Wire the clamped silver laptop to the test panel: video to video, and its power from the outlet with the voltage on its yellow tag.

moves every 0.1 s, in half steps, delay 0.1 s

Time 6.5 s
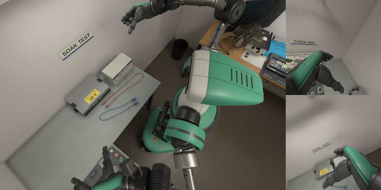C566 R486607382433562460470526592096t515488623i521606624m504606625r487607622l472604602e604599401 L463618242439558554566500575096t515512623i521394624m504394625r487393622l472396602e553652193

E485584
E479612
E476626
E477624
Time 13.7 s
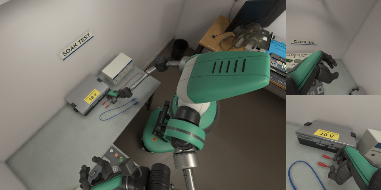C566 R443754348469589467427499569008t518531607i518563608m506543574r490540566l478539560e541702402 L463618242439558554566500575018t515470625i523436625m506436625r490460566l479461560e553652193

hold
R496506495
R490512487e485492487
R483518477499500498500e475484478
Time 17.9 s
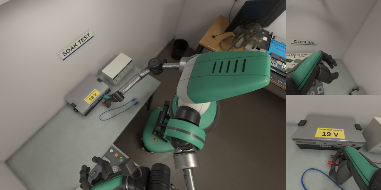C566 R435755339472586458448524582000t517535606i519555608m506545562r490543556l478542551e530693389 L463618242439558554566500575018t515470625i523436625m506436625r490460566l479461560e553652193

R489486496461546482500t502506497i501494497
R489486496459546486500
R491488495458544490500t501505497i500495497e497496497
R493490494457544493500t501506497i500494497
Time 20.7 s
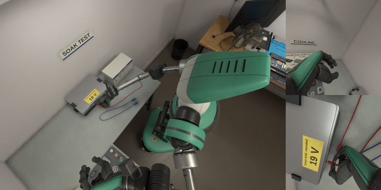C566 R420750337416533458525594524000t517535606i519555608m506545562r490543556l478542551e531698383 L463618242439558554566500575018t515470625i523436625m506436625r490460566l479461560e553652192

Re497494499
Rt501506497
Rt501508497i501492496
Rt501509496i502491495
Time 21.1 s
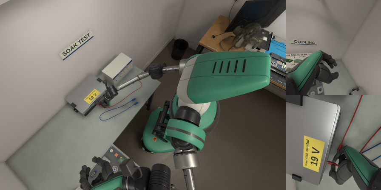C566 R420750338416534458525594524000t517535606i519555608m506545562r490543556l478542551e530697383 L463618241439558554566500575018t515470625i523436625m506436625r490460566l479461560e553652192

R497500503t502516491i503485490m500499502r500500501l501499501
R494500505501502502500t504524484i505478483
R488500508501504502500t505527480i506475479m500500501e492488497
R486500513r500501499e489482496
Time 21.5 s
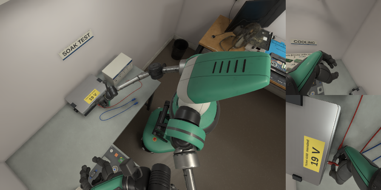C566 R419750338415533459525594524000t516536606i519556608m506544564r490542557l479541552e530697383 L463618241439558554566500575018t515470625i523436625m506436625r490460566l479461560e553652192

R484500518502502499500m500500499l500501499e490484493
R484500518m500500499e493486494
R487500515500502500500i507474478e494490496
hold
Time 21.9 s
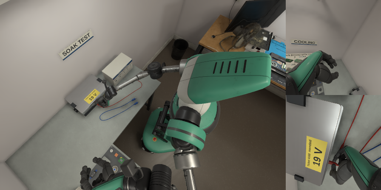C566 R418749339415533460525594525000t516537605i518556608m506545563r490543556l478542551e528694382 L464618241439558554566500575018t515470625i523436625m506436625r490460566l479461560e553652192

hold
Rt506526481
R494500507t505523485i506477482m500500501r500500501l500499501
R498500501t503511494i502489492m500499505r500498503l500500503
R500500500t502496500i500505498m500500506r500499505l501498506
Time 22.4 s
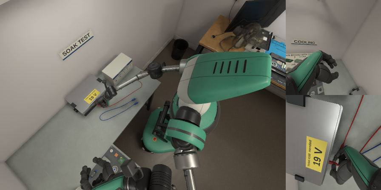C566 R418749339414533460525594524000t516537605i518556609m506545563r490543556l478542551e528693382 L464618241439558554566500575018t515470625i523436625m506436625r490460566l479461560e553652192

Rt501491502i498509499m500498508r500498508l501498507e498492505
R505496506t500489503i493510499m500499507
R516494506t500492501r500499504l500499503
R526486508503496497500t500498499i499502500e508492538
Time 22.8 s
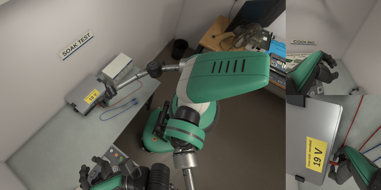C566 R418749339414533461525594524009t517530607i519564608m506543572r490541564l479539558e528693384 L463618242439558554566500575018t515470625i523436625m506436625r490460566l479461560e552652193

R537476510506492495500t500501499i500499500r500500501e508484547
R546460506515484489500
R552446499524478485500
R555440491533470481500
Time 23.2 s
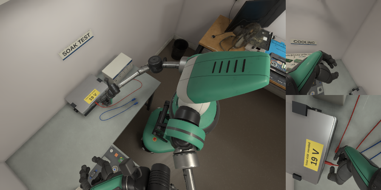C566 R424746341417537458527592529012t517528606i517566608m506543574r490540566l478539559e529689393 L463618242439558554566500575018t515470625i523436625m506436625r490460566l479461560e553652193

R554440485538464481500
R551448482538464483500
R543460483535468485500
R531472486526478489500
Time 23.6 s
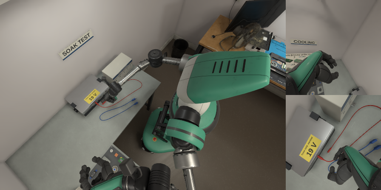C566 R438733338436560453527576560012t517528606i518566608m506543574r490540566l478539559e528679396 L463618242439558554566500575018t515470625i523436625m506436625r490460566l479461560e553652193

R520484491516486493500
R509492496509492496500
R504496498
hold
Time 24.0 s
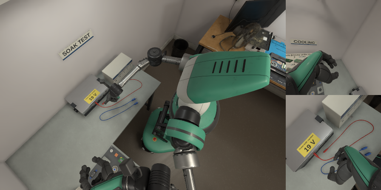C566 R443729336445570454523565572012t517528606i518566608m506543574r490540566l478539559e526675395 L463618241439558554566500575018t515470625i523436625m506436625r490460566l479461560e553652192

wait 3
Rt504502501i499503502m500500501
Rt525514502i499517509m499503517r500499507l501500501
Rt542532495i500551506m497528545r499507532l500499513
Rt543548482i506563495m497580544r494547553l493522540
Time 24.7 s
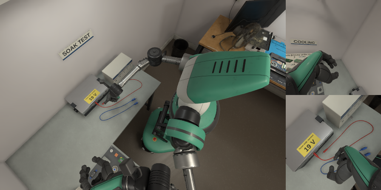C566 R443729336445570455523565573011t520529607i517567609m506543575r490540566l478539559e526675395 L463618242439558554566500575018t515470625i523436625m506436625r490460566l479461560e553652193

Rt523556470i507556480m499599515r494592533l481563538
Rt497549468i509529482m501582482r494591502l481582510
Rt488529480i506512489l485559490
Rt490511493i502500500m500511490l496519491
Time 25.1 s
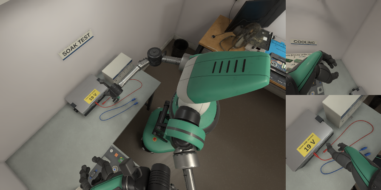C566 R443729336445570455523565573035t570584587i522636604m503630620r485606620l467578605e526675395 L463618242439558554566500575018t515470625i523436625m506436625r490460566l479461560e553652193

Rt498494505i494478519m499482513r500495504l499501498
Rt495479513i491444530m499432521r502455517l503479511
Rt485464513i492419523m501401490r505413498l512442506
Rt472456503i497433509m503419459r507415460l517428480
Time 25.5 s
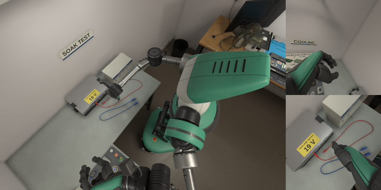C566 R443729336445570455523565573013t557595581i520620617m503626621r483625613l459611595e526675395 L463618242439558554566500575018t515470625i523436625m506436625r490460566l479461560e553652193

Rt471464496i501458497m501460451r506450447l514446461
Rt480477494i501483496m501490474l509481464
Rt489488496i500493498m501497491r500499488l504497482
Rt497497498i500497499r500500497l501500493
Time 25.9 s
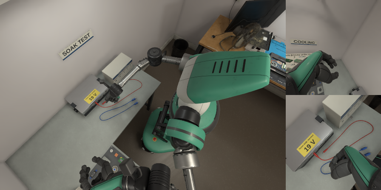C566 R443729336445570455523565573000t529552585i517553626m506545579r490540573l476539572e526675395 L463618242439558554566500575018t515470625i523436625m506436625r490460566l479461560e553652193

R501500502503498501500t498498499i500501500
R498502505508494499500t499498499i500498500
R496504511514488498500i500499500
R496508515523480498500t499499499
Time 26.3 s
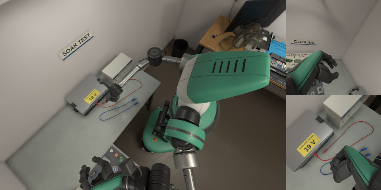C566 R443729336447572455521563575000t522545581i517549625m507543575r490540567l478539560e526674394 L463618242439558554566500575018t515470625i523436625m506436625r490460566l479461560e553652193

R494512520534472498500
R492516526542466496500
R491518528546464499500
R493520527545464504500
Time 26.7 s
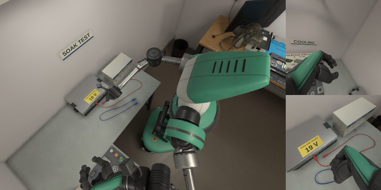C566 R442732341456582464506543590000t521544580i517548625m507543575r490540567l478539560e524671391 L463618242439558554566500575018t515470625i523436625m506436625r490460566l479461560e553652193

R493522527546462506500
R494526527545462508500
R495528528545462513500
R495530528544462515500
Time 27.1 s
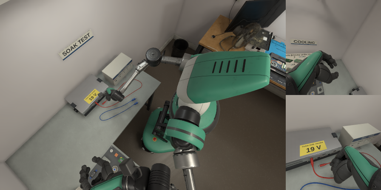C566 R441737347461590480481514597000t521544580i517548625m507543575r490540567l478539560e523669389 L463618242439558554566500575018t515470625i523436625m506436625r490460566l479461560e553652193

R497534528543464518500
R499538527539464520500
R499536527536466521500
R500532524530470519500
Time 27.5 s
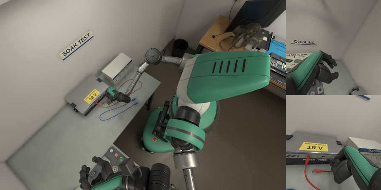C566 R439745354451587499453475584000t521544580i517548625m507543575r490540567l478539560e523669390 L463618242439558554566500575018t515470625i523436625m506436625r490460566l479461560e553652193

R499524518523476516500
R500516511516484511500
R501510506510492507500
R501504502503496503500
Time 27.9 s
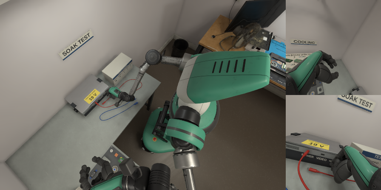C566 R438750359441581504443454568000t521544580i517548625m507543575r490540567l478539560e524671391 L463618242439558554566500575018t515470625i523436625m506436625r490460566l479461560e553652193

hold
hold
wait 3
R499498503
hold
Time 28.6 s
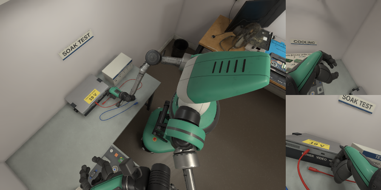C566 R438751359440580505442453566000t521544580i517548625m507543575r490540567l478539560e524672391 L463618242439558554566500575018t515470625i523436625m506436625r490460566l479461560e553652193

hold
hold
R490504491
R481508482
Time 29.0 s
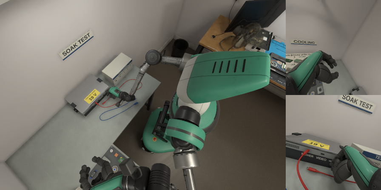C566 R438751359440580505442453567000t521544580i517548625m507543575r490540567l478539560e524672391 L463618242439558554566500575018t515470625i523436625m506436625r490460566l479461560e553652193

R469514470e495534469
R462518464e497544460
R468522468
R477520477
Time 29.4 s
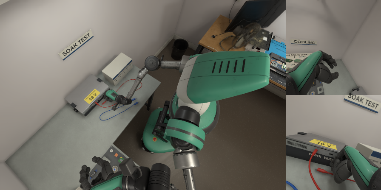C566 R431754353440580505442453567000t521544580i517548625m507543575r490540567l478539560e523678384 L463618242439558554566500575018t515470625i523436625m506436625r490460566l479461560e553652193

R491524489
R498524496
R506518495
R513508490
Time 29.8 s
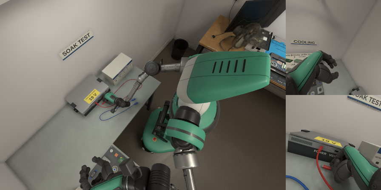C566 R429760351440580505442453567000t521544580i517548625m507543575r490540567l478539560e523683378 L463618242439558554566500575018t515470625i523436625m506436625r490460566l479461560e553652193

R519504485
R525502482
R528500479
R527498481
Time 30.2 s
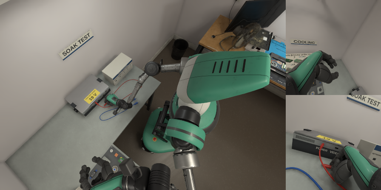C566 R434760347440580505442453567000t521544580i517548625m507543575r490540567l478539560e523684378 L463618242439558554566500575018t515470625i523436625m506436625r490460566l479461560e553652193

R521490484
R515478489
R510464498497502499500
R512452503494502496500e502476539
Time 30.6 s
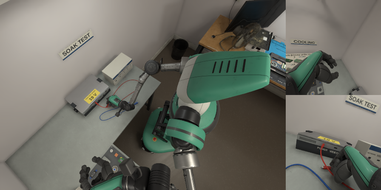C566 R438757344440580504442453567000t521544580i517548625m507543575r490540567l478539560e523682379 L463618242439558554566500575018t515470625i523436625m506436625r490460566l479461560e553652192

R527444507490502491500
R542444510484502489500
R541454508485502491500
R533468505488500492500
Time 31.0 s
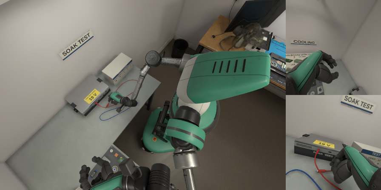C566 R445746345445583498441462571000t521544580i517548625m507543575r490540567l478539560e524674389 L463618242439558554566500575018t515470625i523436625m506436625r490460566l479461560e553652192

R518484501493500494500
R504494500
hold
hold
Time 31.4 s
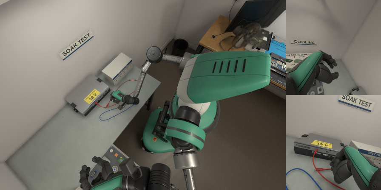C566 R448743345447585495440467573000t521544580i517548625m507543575r490540567l478539560e525670395 L463618242439558554566500575018t515470625i523436625m506436625r490460566l479461560e553652192

Ri500501500
Rt500500508i499509502
Rt498492529i497528504
Rt496468543i497545503
Rt495449534i499550498l501500500
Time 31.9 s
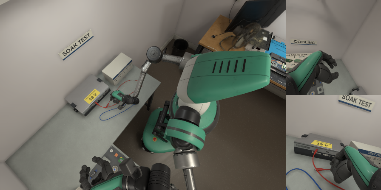C566 R448743346447585495440467573000t521544591i516554626m507543575r490540567l478539560e525670395 L463618242439558554566500575018t515470625i523436625m506436625r490460566l479461560e553652192

Rt496454515i500536495
Rt498471500
hold
hold
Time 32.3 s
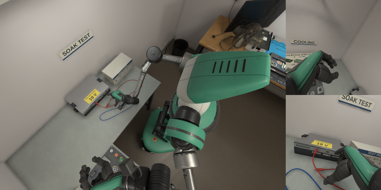C566 R448743346447585495440467573063t515495625i515603625m507543575r490540567l478539560e525670394 L463618242439558554566500575018t515470625i523436625m506436625r490460566l479461560e553652192

R500500500497500499500t500505501i500497501
R500498500497498497500t500511501i500492502
R502498499493496494500t500513501i500489502
R501498497490496491500t500511498i500488499
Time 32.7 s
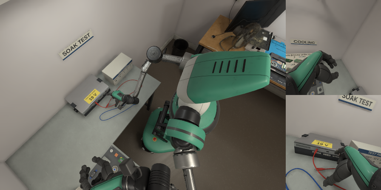C566 R448743345448585494440468573067t515491624i515604624m507543575r490540566l478539560e525670395 L463618242439558554566500575018t515470625i523436625m506436625r490460566l479461560e553652192

R498502496486494489500t500510493i500489495
R494508501484492488500t500512485i500490489
R489516505484492488500t501510485i501489484
R486524508486494489500t501509489i501490487
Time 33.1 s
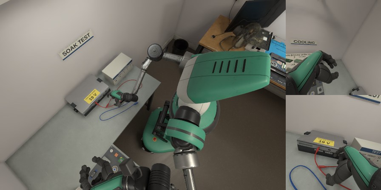C566 R448744345455588483434481573040t515510618i515585620m507543575r490540566l479539560e527669399 L463618242439558554566500575018t515470625i523436625m506436625r490460566l479461560e553652192

R483530510488494488500t501511495i501490493
R482532513489494490500i501490498
R482530513490496491500t501511499i501489500
R485526511492496492500i501495500
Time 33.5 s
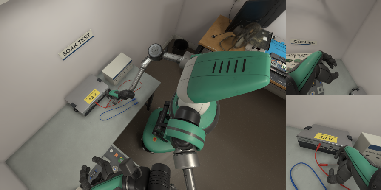C566 R444750346464589472430494571020t517522607i517572608m507543575r490540566l479539560e528672401 L463618242439558554566500575018t515470625i523436625m506436625r490460566l479461560e553652192

R488518508494496496500i501495500
R494510505497498497500t500497500i501496499r500500499l500500499
R497504503t500504497i502487495m500500498r500500497l501501498
Rt500499500i500499500m500501500r499500500l501500500
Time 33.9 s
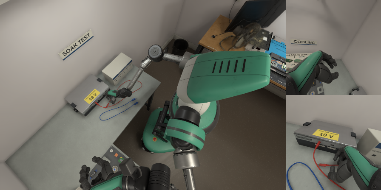C566 R442754348468589467428500569010t517529606i518564608m507543575r490540566l478539560e529674401 L463618242439558554566500575018t515470625i523436625m506436625r490460566l479461560e553652192

Rt500501499i500499500r500500501
Rt500500501i499506502l500500501
Ri499503501
hold
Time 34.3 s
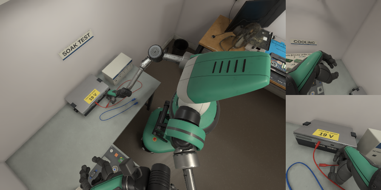C566 R442754348469589467428500569008t517530605i518561607m507544574r490540566l479539560e529674401 L463618242439558554566500575018t515470625i523436625m506436625r490460566l479461560e553652192

R502500499
R501500497
hold
R500500500
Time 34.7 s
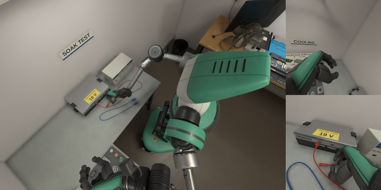C566 R442754348469589467428500569008t517531606i518563608m507544574r490540566l479539560e529674401 L463618242439558554566500575018t515470625i523436625m506436625r490460566l479461560e553652192

hold
hold
R498506501500490500500
R495516502500478500500
R491526504500464500500
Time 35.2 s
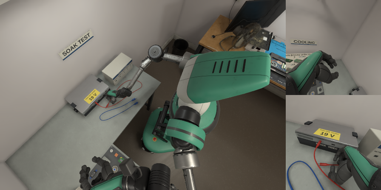C566 R442755347470589466426500567008t517531606i518563608m507544574r490540566l479539560e529674401 L463618242439558554566500575018t515470625i523436625m506436625r490460566l479461560e553652192

R488532503500458500500
R488528497500466500500e504522500
R488524488500480500500e500526491
R488514479
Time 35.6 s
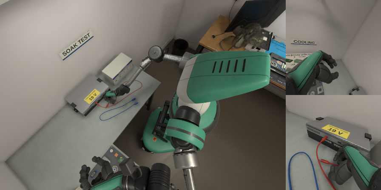C566 R439762347480589459410500544008t517531606i518563608m507544574r490540566l479539560e530677402 L463618242439558554566500575018t515470625i523436625m506436625r490460566l479461560e553652192

R489506474
R490504478
R492506482
R495506489
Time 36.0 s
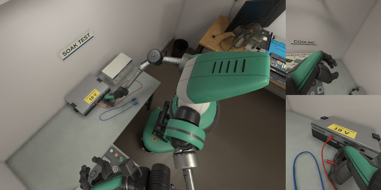C566 R437764342481589459410500543008t517531606i518563608m507544574r490540566l479539560e528680397 L463618241439558554566500575018t515470625i523436625m506436625r490460566l479461560e553652193

R498504495
R499504498
Rt500499501
hold
Ri500501500
